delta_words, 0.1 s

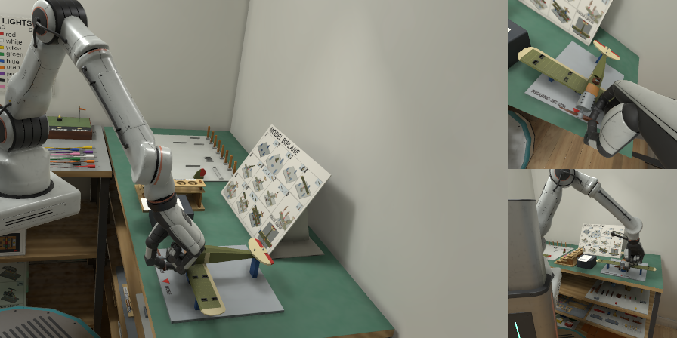R -104 727 1056, -29 95 -5, 93 30 22, 0, tips 25 55 154, 28 74 155, 9 64 89, -14 61 79, -31 60 72. Base. Camera 793, 6 38 92, 99 -16 0

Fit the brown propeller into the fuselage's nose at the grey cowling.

R right 8 away 3 tipaway 0t503510497i502486490m500500500r500500499l501500500 B500500500
